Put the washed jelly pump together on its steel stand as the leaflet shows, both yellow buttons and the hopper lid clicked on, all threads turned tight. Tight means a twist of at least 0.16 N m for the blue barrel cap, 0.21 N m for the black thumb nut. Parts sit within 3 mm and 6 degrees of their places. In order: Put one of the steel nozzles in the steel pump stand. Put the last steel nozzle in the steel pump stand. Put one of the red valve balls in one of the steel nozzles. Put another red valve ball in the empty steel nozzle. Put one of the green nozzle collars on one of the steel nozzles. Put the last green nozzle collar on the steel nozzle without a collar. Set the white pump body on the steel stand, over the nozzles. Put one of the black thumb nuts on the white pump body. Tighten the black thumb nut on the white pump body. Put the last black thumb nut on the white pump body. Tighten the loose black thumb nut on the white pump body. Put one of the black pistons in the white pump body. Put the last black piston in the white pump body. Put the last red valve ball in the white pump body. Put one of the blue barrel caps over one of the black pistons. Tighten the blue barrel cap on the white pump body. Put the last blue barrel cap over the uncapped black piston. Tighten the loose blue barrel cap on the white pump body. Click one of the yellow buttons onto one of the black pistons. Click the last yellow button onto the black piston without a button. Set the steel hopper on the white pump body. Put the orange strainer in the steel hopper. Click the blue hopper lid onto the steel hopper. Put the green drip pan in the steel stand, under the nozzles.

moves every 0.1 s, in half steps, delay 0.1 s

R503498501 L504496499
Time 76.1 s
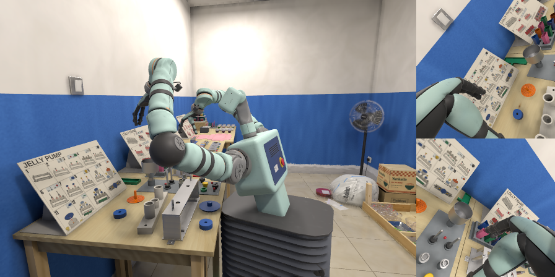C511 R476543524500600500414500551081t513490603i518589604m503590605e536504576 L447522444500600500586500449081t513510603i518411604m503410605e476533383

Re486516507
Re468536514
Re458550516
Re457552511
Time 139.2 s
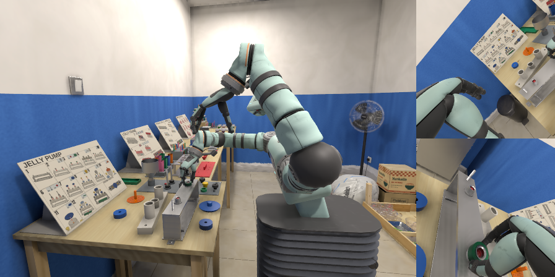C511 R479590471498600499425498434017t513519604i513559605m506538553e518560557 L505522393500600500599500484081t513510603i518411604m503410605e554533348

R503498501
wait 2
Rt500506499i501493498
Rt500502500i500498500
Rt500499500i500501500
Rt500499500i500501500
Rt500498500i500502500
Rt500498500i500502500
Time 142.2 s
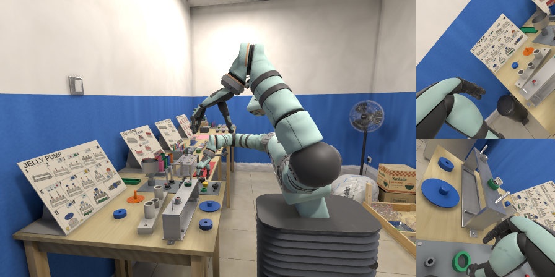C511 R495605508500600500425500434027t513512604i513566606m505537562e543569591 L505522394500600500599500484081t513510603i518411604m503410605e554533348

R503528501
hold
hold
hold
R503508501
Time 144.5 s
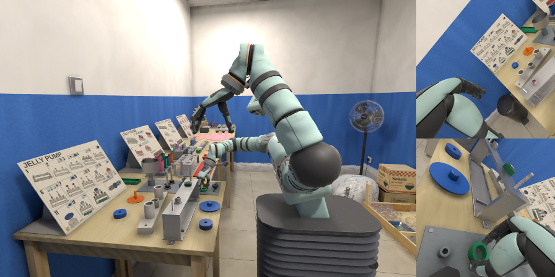C511 R495614508500600500425500434017t513519604i513559605m505537557e544575591 L505522394500600500599500484081t513510603i518411604m503410605e554533348

R501474502
R502448499t500509499m500500498
R499422491
R498402482
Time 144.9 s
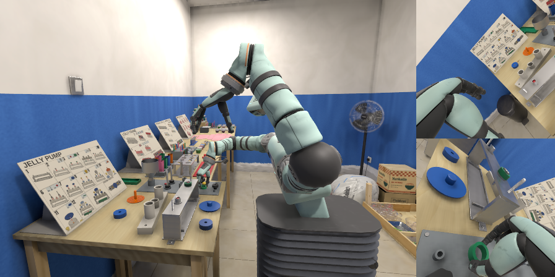C511 R495607508500600500425500434017t513519604i513559605m505537555e542568590 L505522394500600500599500484081t513510603i518411604m503410605e554533348

R492388462m500501498
R483386442
R477404417
R473426396
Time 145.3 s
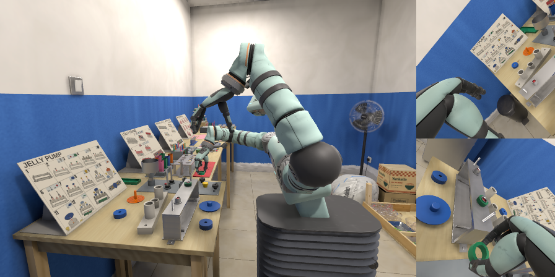C511 R492584498500600500425500434017t513519605i513559605m505538553e531554579 L505522394500600500599500484081t513510603i518411604m503410605e554533348

R468454382
R466476374
R465494373
R466506374e460510376
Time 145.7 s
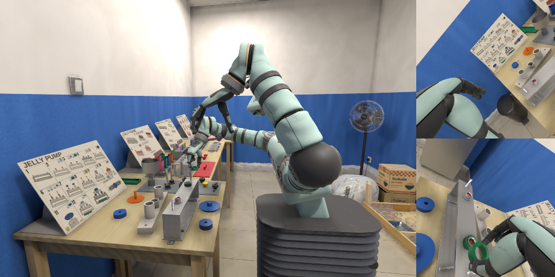C511 R484575471501600501425502434017t513519605i513559605m505538553e518547554 L505522393500600500599500484081t513510603i518411604m503410605e554533348

R467512376
R467514380
R469518391
R473524408
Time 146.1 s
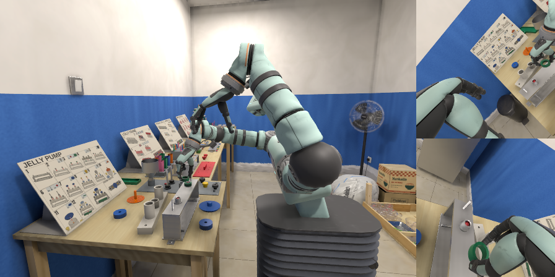C511 R477578444502600501425502434017t513519605i513559605m505538553e514549527 L505522393500600500599500484081t513510603i518411604m503410605e554533348

R483528437
R490530466
R497520488
R502508499
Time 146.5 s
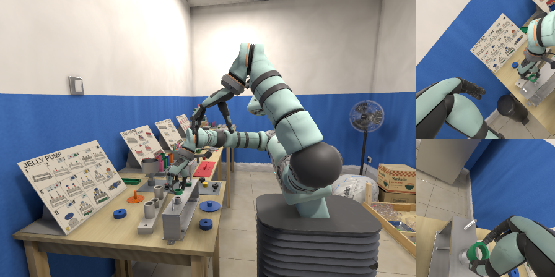C511 R473584432501600501425501434017t513519605i513559605m505538553e515552517 L505522393500600500599500484081t513510603i518411604m503410605e554533348

hold
hold
R496502501510500489500
R492506498521500477500
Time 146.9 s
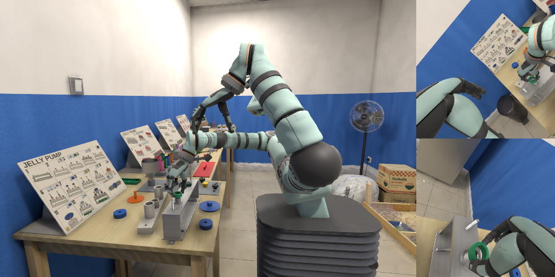C511 R473585432501600501425502434017t513519605i513559605m505538553e515552514 L505522394500600500599500484081t513510603i518411604m503410605e554533348

R498506497515500483500
R502504499
R506500506
R508500509
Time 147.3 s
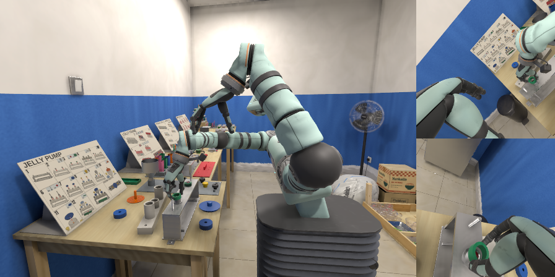C511 R472587431512599510426515435017t513519605i513559605m505538553e517551509 L505522393500600500599500484081t513510603i518411604m503410605e554533348

R507500507494500506500t502509498
R505502504490500511500
R507504503489500512500
R505504504489500512500
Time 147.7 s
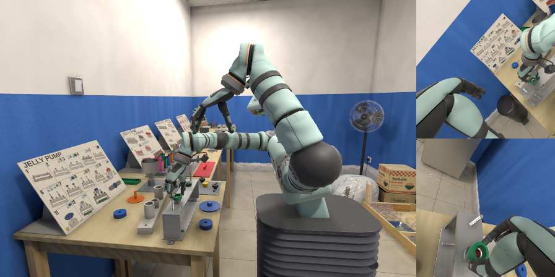C511 R473588432506600505425508434017t514519605i513559605m505538553e515553515 L505522393500600500599500484081t513510603i518411604m503410605e554533348

R504504502493500507500
R503506501497500502500
R503506501
R503504501
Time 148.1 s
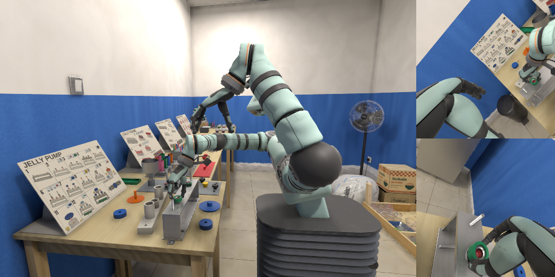C511 R473590432501600501425502434017t514519605i513559605m505538553e514555517 L505522393500600500599500484081t513510603i518411604m503410605e554533348

hold
hold
R504498502t500508498i501492499
hold
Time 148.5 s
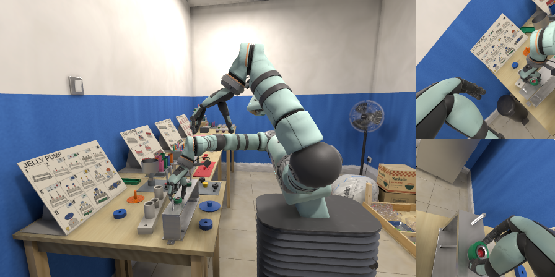C511 R473590432502600501425502434017t514519604i513559605m505538553e514556517 L505522393500600500599500484081t513510603i518411604m503410605e554533348

Rt500506499i501494499
Rt500502500i500498500
Rt500499500i500500499
Rt500499500i500501500
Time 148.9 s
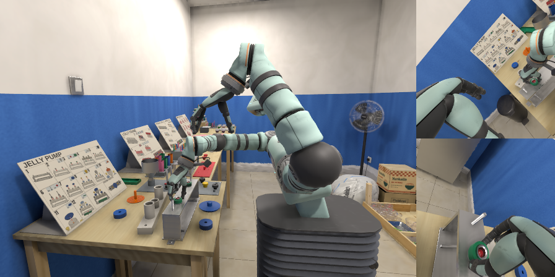C511 R473590432502600501425502434017t514519604i513560605m505538553e514556517 L505522393500600500599500484081t513510603i518411604m503410605e554533348

Rt500498500i500502500
Rt500498500i500502500
Rt500496500i500504500
Rt500496500i500503500m500499503
Rm500499506
Ri500501500m500498506
Rt499499500i500501500m500500505
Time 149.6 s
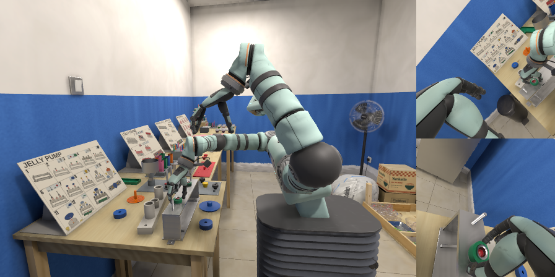C511 R473591432502600501425502434025t513513605i513565605m505537557e514556517 L505522393500600500599500484081t513510603i518411604m503410605e554533348

Rm500500504
hold
Rm500500502
hold
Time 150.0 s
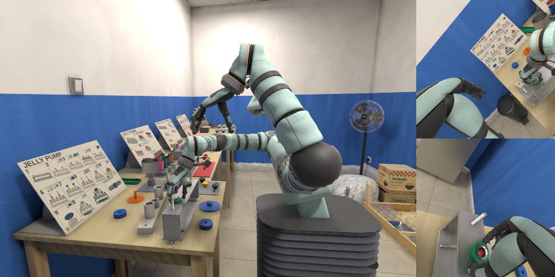C511 R473591432502600501425502434026t513513605i513565605m505536562e514556517 L505522393500600500599500484081t513510603i518411604m503410605e554533348

R501492502
R502476503
R504458502
R503434501
R503416501
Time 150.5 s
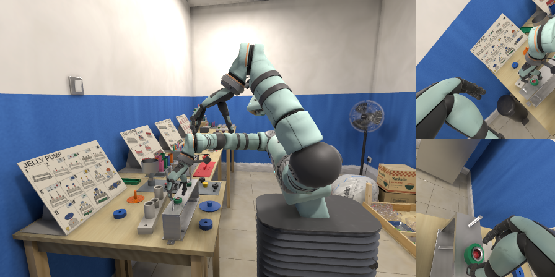C511 R473586432502600501425502434026t513513605i513565605m505536562e515553517 L505522393500600500599500484081t513510603i518411604m503410605e554533348

R504410502
R502414503
R502430503
R504450502
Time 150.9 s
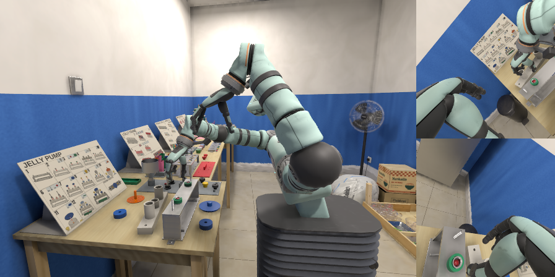C511 R473566432502600501425502434026t513513605i513565605m505536562e517541513 L505522393500600500599500484081t513510603i518411604m503410605e554533348

R504472502
hold
hold
R501498502
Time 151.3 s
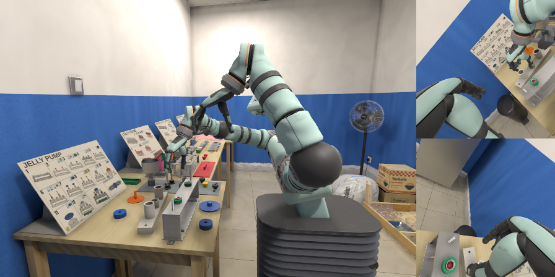C511 R473562432502600501425502434026t513513605i513565605m505536562e518539512 L505522393500600500599500484081t513510603i518411604m503410605e554533348

hold
hold
hold
Rt500498501i500504501m500500504
Rt500491501i501512501m499504518
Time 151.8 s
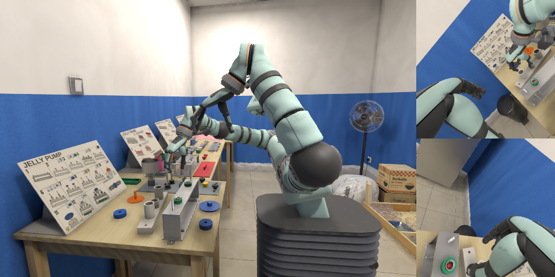C511 R473562432502600501425502434027t513512605i513566605m505536563e518539512 L505522393500600500599500484081t513510603i518411604m503410605e554533348

Rt500483500i504518500m498523536
Rt500480498i503517498m499544537
Ri503512498m499544523
Rt500492498i502506499m500532507
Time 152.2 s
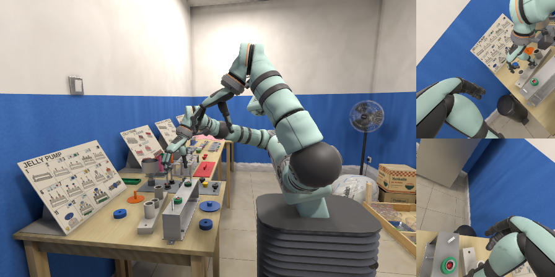C511 R473562432502600501425502434075t513492604i516587605m503574605e518539512 L505522393500600500599500484081t513510603i518411604m503410605e554533348

Rm500516500
hold
hold
R494494513500502500500
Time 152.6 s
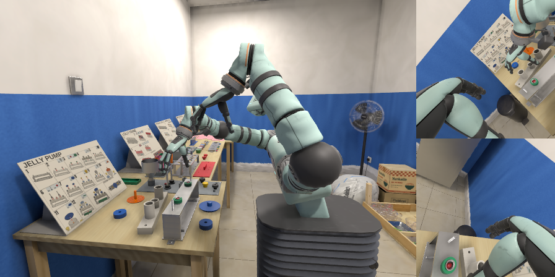C511 R473562432502600501425502434081t513490603i518589604m503589605e518539512 L505522393500600500599500484081t513510603i518411604m503410605e554533348

R460488555501510502500
R411478623499524503500e491488563
R382470685498534501500e494484593
R389470704498536501500e500486595
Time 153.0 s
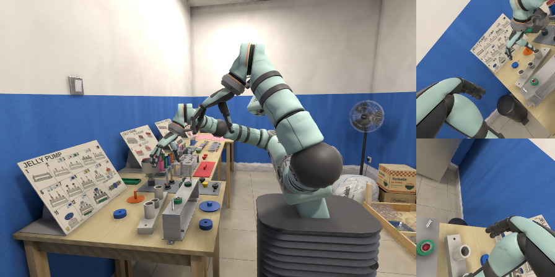C511 R455558456501600500415501447081t513489603i518589604m503590605e516537526 L505523393500600500599500484081t513510603i518411604m503410605e554533348

R427478662499528503500e505488573
R469486587501514502500e504494536
R495494525e501500504
R501498502501502502500e497504495
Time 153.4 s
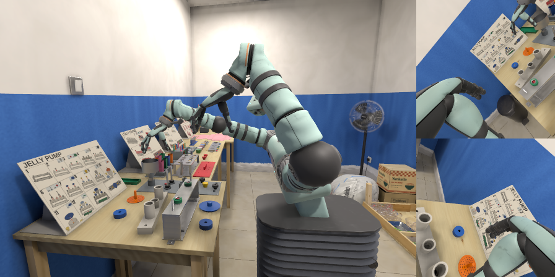C511 R445556478500600500409500458081t513489603i518589604m503590605e517535536 L506522394500600500599500484081t513510603i518411604m503410605e554533348

Re497502495
hold
R504496502500500500500
hold
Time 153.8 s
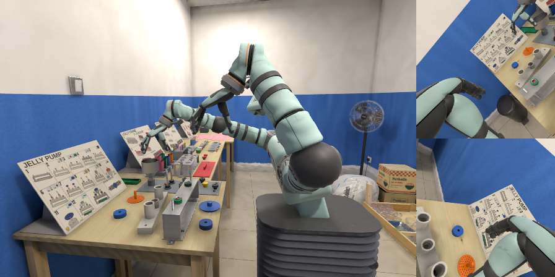C511 R445556478500600500409500459081t513489603i518589604m503590605e517535536 L505522394500600500599500484081t513510603i518411604m503410605e554533348

hold
L502498499
L497500495504498499500
L490506492508496497500
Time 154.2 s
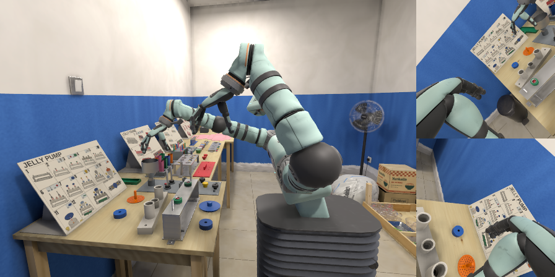C511 R445556478500600500409500459081t513489603i518589604m503590605e517535536 L505523393500600502599500485081t513510603i518411604m503410605e554534347

L481510486511496498500
L473516484513496498500
L465522482515496497500e483532492
L457526485518496495500e475534495
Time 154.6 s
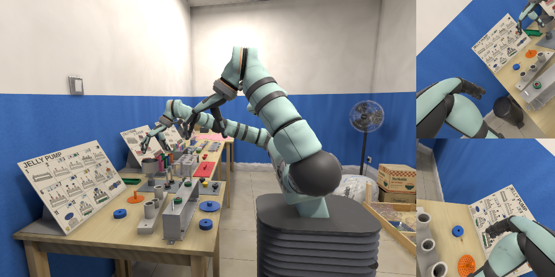C511 R445556478500600500409500459081t513489603i518589604m503590605e517535536 L498527389503599512599499488081t513510603i518411604m503410605e553539346

L447532492520498494500e470534498
L438540500518500495500e464540500
L431544512517504496500e456538505
L427546527516506495500e444538513
